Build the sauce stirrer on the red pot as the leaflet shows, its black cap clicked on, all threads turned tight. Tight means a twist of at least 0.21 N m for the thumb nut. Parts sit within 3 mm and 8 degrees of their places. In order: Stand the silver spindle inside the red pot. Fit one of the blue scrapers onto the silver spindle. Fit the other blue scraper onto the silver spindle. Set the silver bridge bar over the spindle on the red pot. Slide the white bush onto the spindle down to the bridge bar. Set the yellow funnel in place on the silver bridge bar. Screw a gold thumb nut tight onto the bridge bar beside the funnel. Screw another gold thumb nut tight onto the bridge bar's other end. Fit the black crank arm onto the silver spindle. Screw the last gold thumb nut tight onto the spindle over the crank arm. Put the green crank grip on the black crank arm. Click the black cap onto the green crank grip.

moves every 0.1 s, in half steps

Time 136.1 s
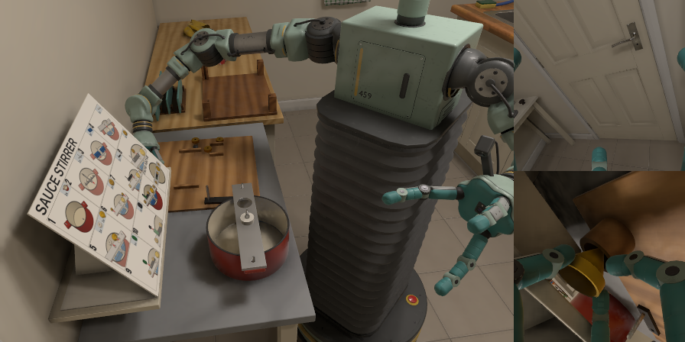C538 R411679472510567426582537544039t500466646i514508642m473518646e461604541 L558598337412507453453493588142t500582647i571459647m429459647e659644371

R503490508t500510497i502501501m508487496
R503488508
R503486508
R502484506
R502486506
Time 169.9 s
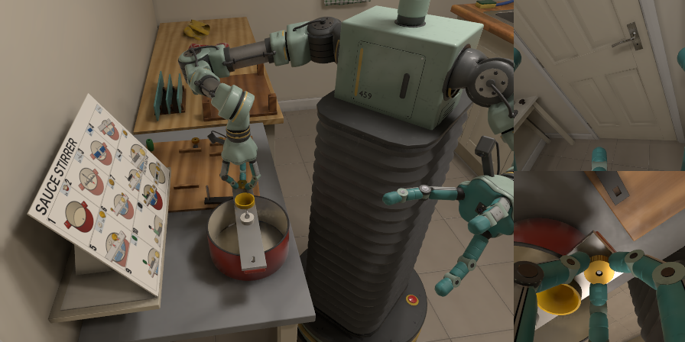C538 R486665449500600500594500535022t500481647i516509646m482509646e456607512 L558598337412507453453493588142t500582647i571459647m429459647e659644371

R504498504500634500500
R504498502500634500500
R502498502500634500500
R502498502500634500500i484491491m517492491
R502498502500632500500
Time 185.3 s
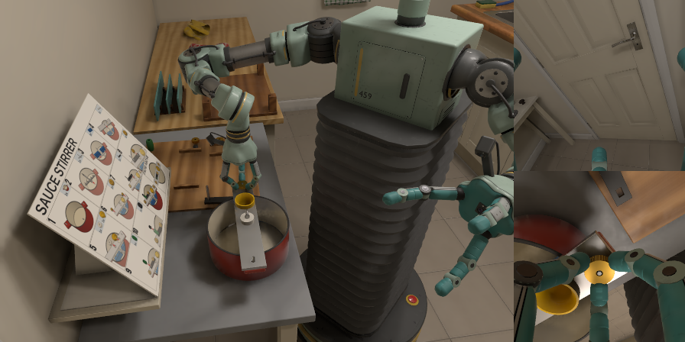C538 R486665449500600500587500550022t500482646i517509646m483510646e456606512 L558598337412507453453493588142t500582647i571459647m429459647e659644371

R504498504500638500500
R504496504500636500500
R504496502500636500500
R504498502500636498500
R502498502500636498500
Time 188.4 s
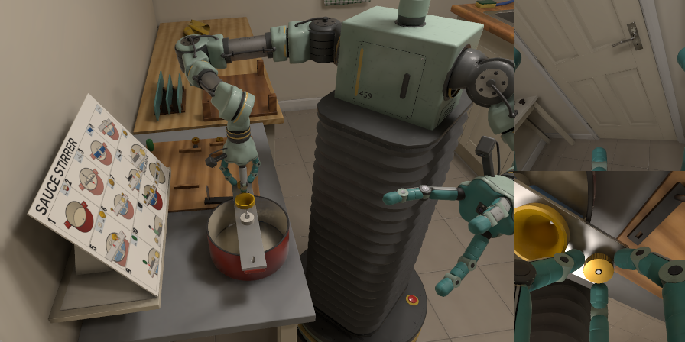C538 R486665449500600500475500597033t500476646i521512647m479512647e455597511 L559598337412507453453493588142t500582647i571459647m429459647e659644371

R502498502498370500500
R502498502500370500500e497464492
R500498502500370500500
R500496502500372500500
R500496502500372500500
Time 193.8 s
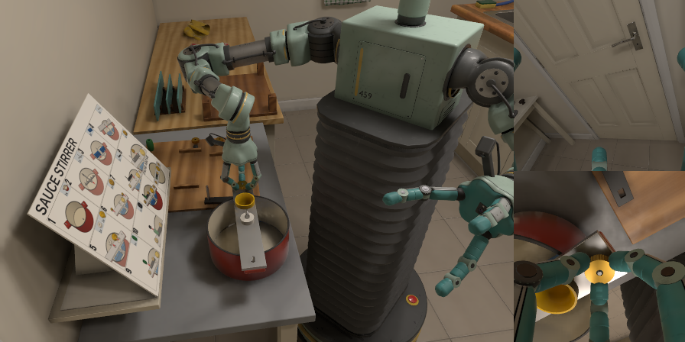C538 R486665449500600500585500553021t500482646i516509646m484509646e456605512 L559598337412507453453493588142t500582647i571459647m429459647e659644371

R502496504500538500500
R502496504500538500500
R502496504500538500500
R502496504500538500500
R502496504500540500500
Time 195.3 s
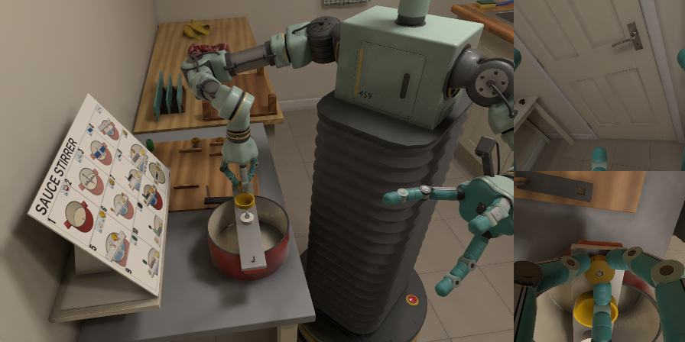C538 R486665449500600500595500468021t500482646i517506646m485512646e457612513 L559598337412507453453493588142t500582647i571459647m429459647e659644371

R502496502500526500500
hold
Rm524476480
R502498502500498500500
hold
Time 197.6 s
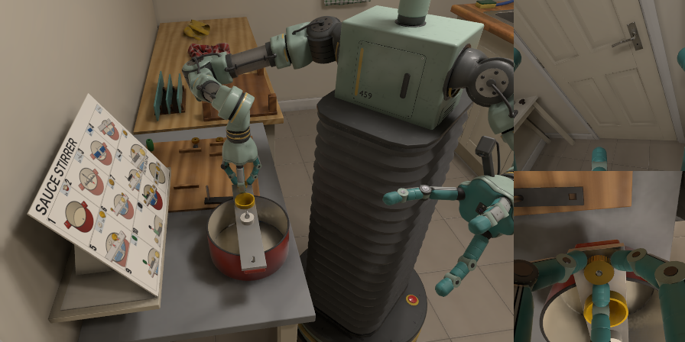C538 R486665449500600500587500450029t500478646i519511647m481513647e457613512 L559598337412507453453493588142t500582647i571459647m429459647e659644371

Rt500499500i502502500
Rt500499500i502501500m498500500
hold
hold
Rt500499501
hold
Rt500499500
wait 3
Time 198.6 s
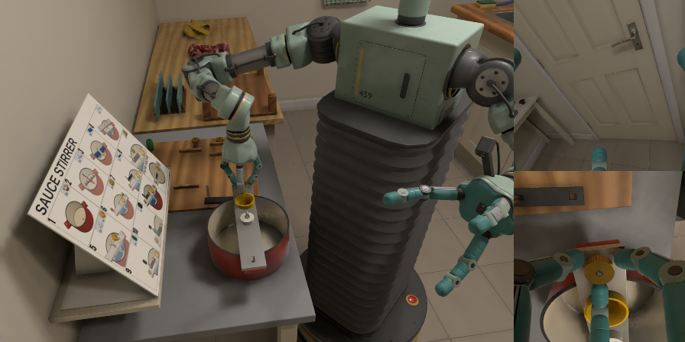C538 R486665449500600500587500450033t500475646i521512647m479513647e457613513 L559598337412507453453493588142t500582647i571459647m429459647e659644371

hold
hold
R502484502t500496500i504502500m497501500
R500470504
R495458516502496504500t500497500m497501500
R488458533507492508500
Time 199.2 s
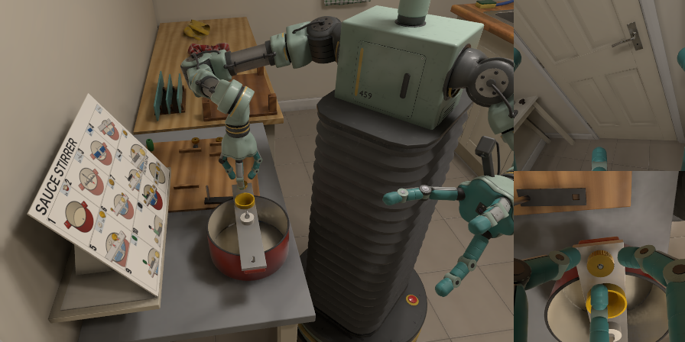C538 R485661450499600501587501451040t500472647i524514647m476514647e457611513 L559598337412507453453493588142t500582647i571459647m429459647e659644371

R476468560513482513500
R465482582517476519500
R456494595521472521500
R452498597526472522500
R448500594527470520500
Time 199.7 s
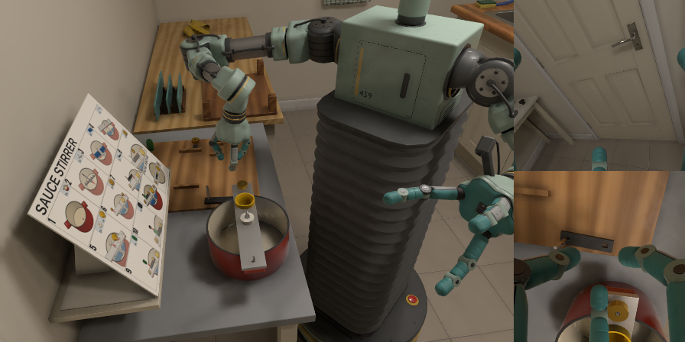C538 R476658468484598514593520469041t500472647i525514647m476514647e456601523 L559598337412507453453493588142t500582647i571459647m429459647e659644371

R446500592527470518500
R444502592525470514500
R442506592521472511500
R444510596518472505500
R448516600514472501500
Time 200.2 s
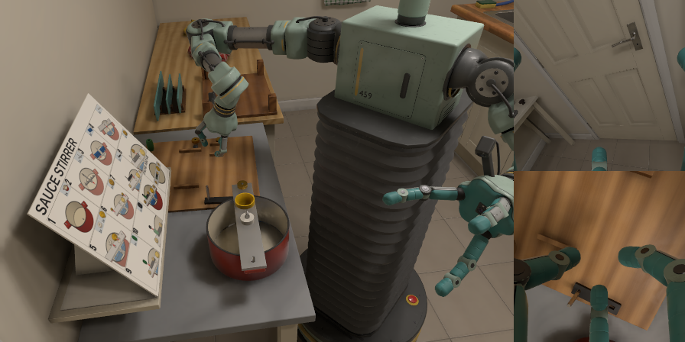C538 R464659486472593524595531492041t500472647i525514647m476514647e459595539 L559598337412507453453493588142t500582647i571459647m429459647e659644371

R457520607512472495500
R467526614507472491500
R484530621501472486500
R500534624497470482500
R512538623492470476500
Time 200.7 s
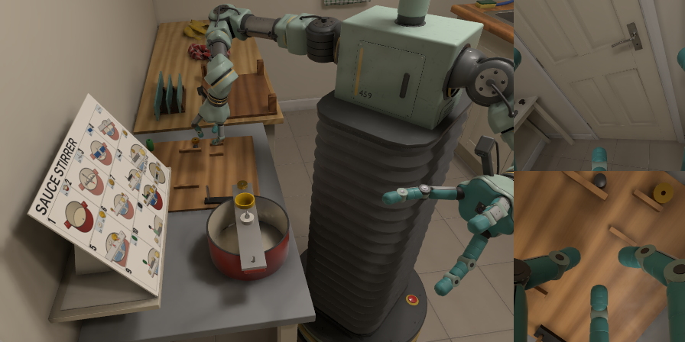C538 R458665511474594522596523514041t500472647i525514647m476514647e474592567 L558598337412507453453493588142t500582647i571459647m429459647e659644371

R518540619490470475500e608476615
R518544615486470473500e611480599
R515544609484468473500
R509544610482468475500
R501544604482470477500
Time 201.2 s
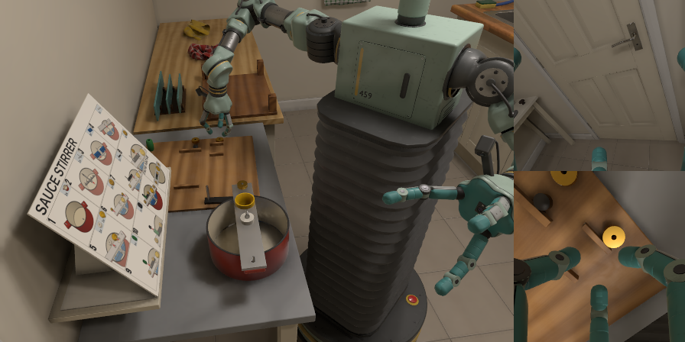C538 R461677539492599507592505538041t500472647i525514647m476514647e497588587 L558598337412507453453493588142t500582647i571459647m429459647e659644371

R497544578485474481500
R495542546489480485500
R499530520493488492500
hold
R502502502498498500500
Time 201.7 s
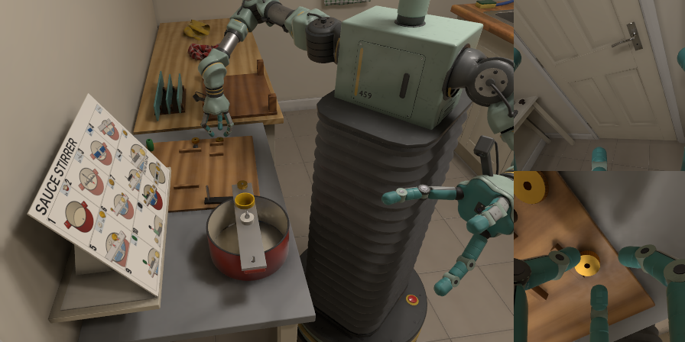C538 R461684547500600500588500548041t500472647i525514647m476514647e501587590 L558598337412507453453493588142t500582647i571459647m429459647e659644371

hold
hold
R502496500
hold
R502500496
R502504494502498500500
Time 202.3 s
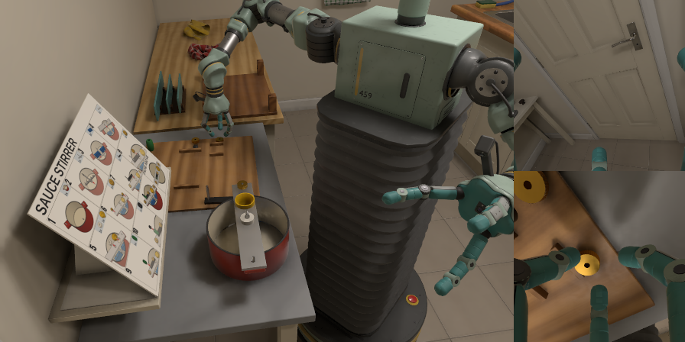C538 R461684547500600500588500548041t500472647i525514647m476514647e501587590 L558598337412507453453493588142t500582647i571459647m429459647e659644371

R502508494
R502510496
R502510498e496510500
R502510498
R502510500
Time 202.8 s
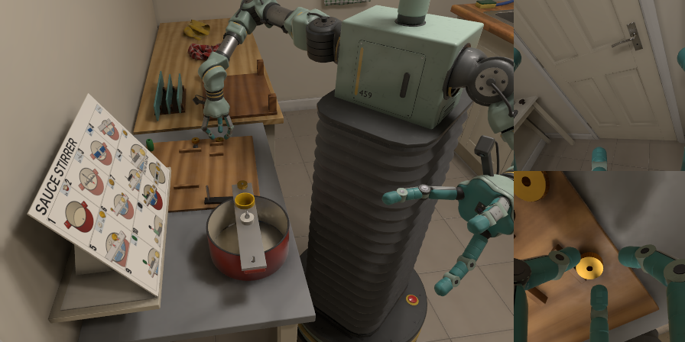C538 R461686546500600500587499549041t500472647i525514647m476514647e499588589 L558598337412507453453493588142t500582647i571459647m429459647e659644371

R502512502
R502512500
R502512500
hold
hold
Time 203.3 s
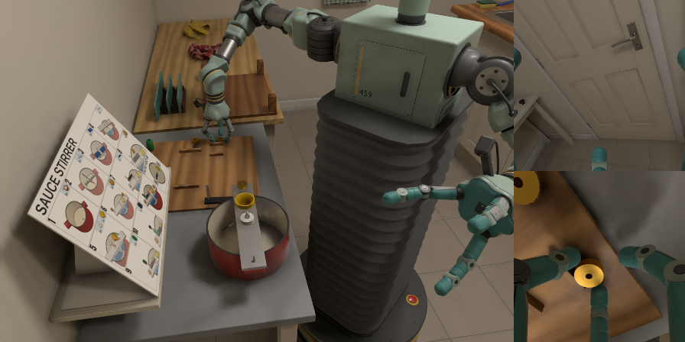C538 R461690546500600500587499549041t500472647i525514647m476514647e498589588 L558598337412507453453493588142t500582647i571459647m429459647e659644371

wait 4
R504498500
hold
hold
hold
Rt500505500i495497500m505497500
hold
Rt500505500i495497500m505497500
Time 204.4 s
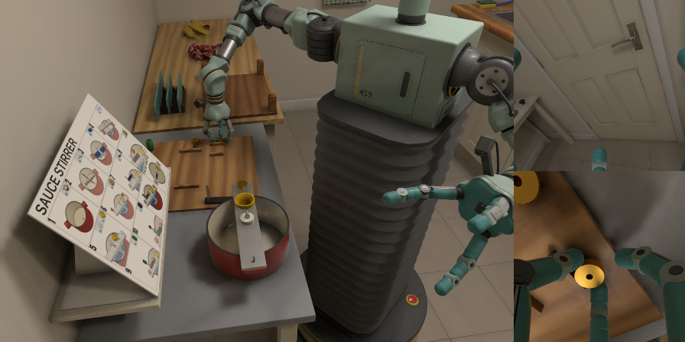C538 R461690545500600500587499549032t500475647i521512647m479512647e498589588 L558598337412507453453493588142t500582647i571459647m429459647e659644371

Rt500505500i495497499m504498499
Rt500504498i495497497m506497497
Rt500508496i490494494m512493494
Rt500512494i486492492m517489491
Rm514488492
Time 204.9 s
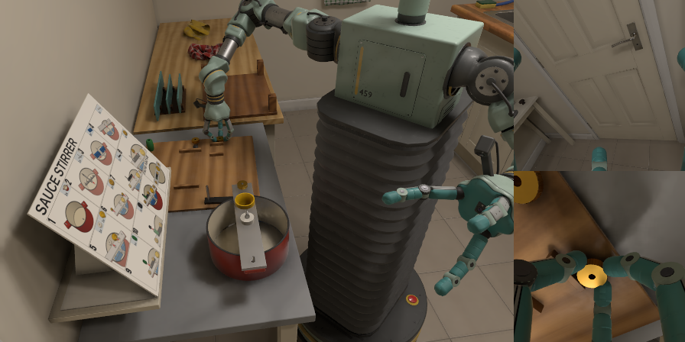C538 R461690546500600500587499549020t500478646i510506642m485513646e498589588 L558598337412507453453493588142t500582647i571459647m429459647e659644371

Rt500512495i493496497m512486493
Rt500509497i498499500m508488495
R502496500t500508497i500500501m506489496
R502490502i499500500m507488495
R502484504
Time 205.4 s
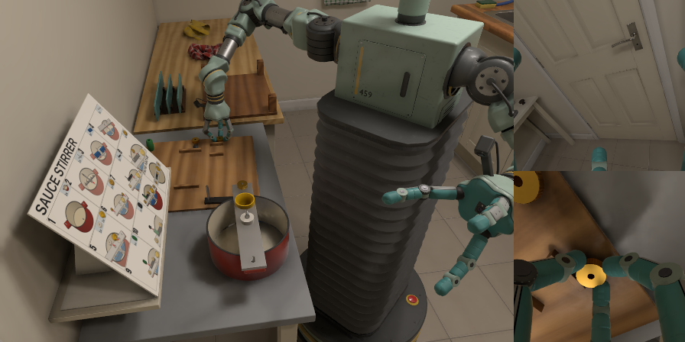C538 R461689546500600500587499549021t500477646i511506643m483512646e498589588 L558598337412507453453493588142t500582647i571459647m429459647e659644371

R502476504m507488495
R502468502
R502462502
R502464502t500510496i497499498m508487494
R502476502
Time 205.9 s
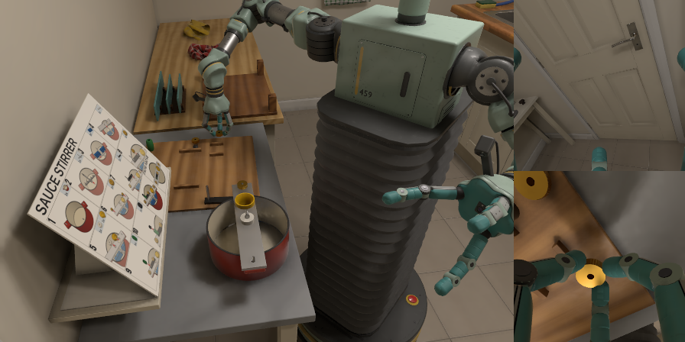C538 R461683546500600500587500549021t500477646i510506642m482511646e501587590 L558598337412507453453493588142t500582647i571459647m429459647e659644371

Ri497498499
Rt500511496i498498499m509487494
R502496500
Rt500511495m510486493
R504494496500498500500t500512495
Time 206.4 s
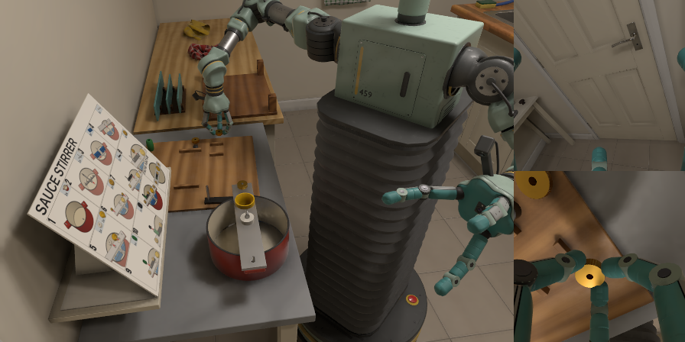C538 R461682546500600500587499549020t500477646i509505642m482511646e501587590 L558598337412507453453493588142t500582647i571459647m429459647e659644371

R505488484500492500500
R510480463500480500500i498498499
R512470439500468500500m511485493
R517462423500460500500e469502482
R518458413500456500500m511485492
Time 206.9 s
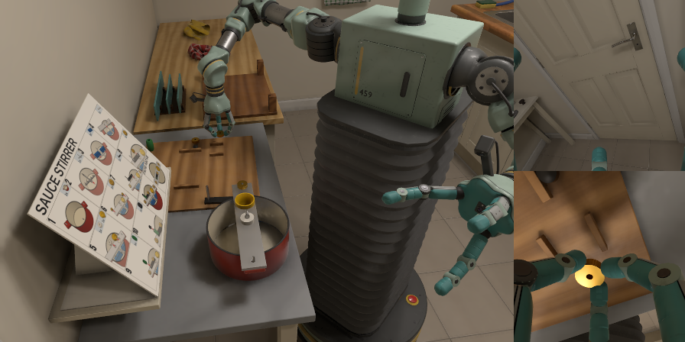C538 R463677535500600501576499565020t500477646i509505642m481510647e498586588 L558598337412507453453493588142t500582647i571459647m429459647e659644371

R520456410500454500500t500513495
R520456408500452500500i498498498
R520456410500452498500i497498498m512485491
R520456410500452498500
R520456410500454498500
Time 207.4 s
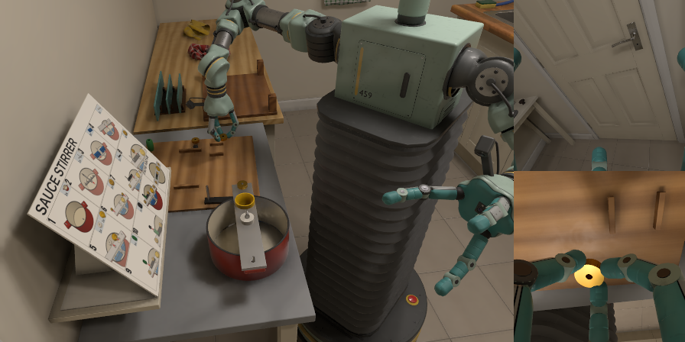C538 R467668515501600501548499588020t500477646i509505642m482510646e487588580 L558598337412507453453493588142t500582647i571459647m429459647e659644371

R520456410500454500500
R518456411500454500500t500513494i499498499
R520456410500452498500
R520456410500452498500
R520456410500454498500
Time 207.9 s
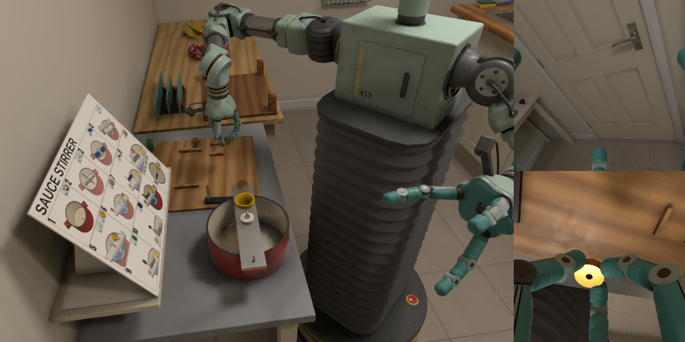C538 R471659495501600502514498599020t500477646i509505642m482510646e473591566 L558598337412507453453493588142t500582647i571459647m429459647e659644371

R520456410500454498500
R518458409500454498500
R520460408500454498500e445496397
R520464408500454500500e451490395
R520468410500452500500e459490392
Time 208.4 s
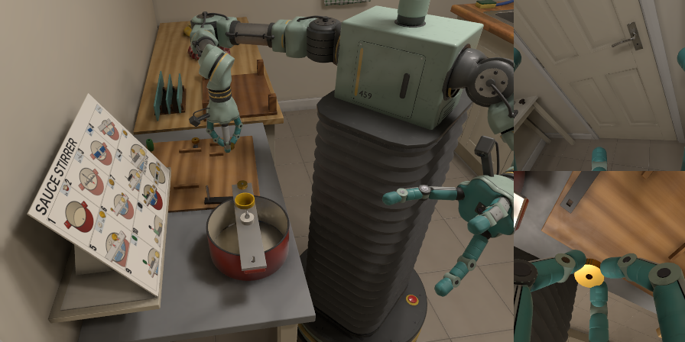C538 R475651475501600502479498598020t500477646i509505642m482510646e461592545 L558598337412507453453493588142t500582647i571459647m429459647e659644371

R520474408500452498500
R520478408500452498500
R520482406500454498500i500499500m512485492
R520486406498454498500
R520490405498454498500
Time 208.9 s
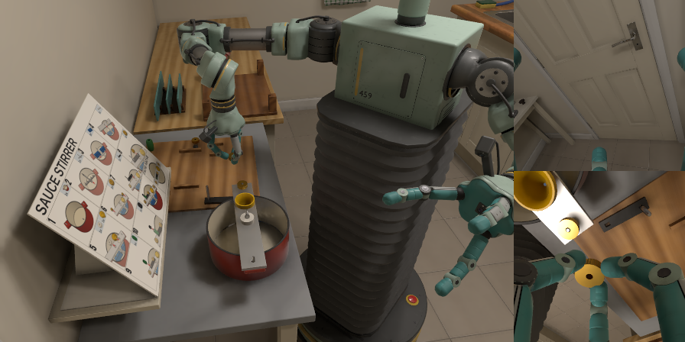C538 R479647454502600503445499584020t500477646i510505642m482510646e455590521 L558598337412507453453493588142t500582647i571459647m429459647e659644371

R520494405498454498500
R520498405500454498500
R520502405500454498500
R520504405500452498500
R522504404498452498500
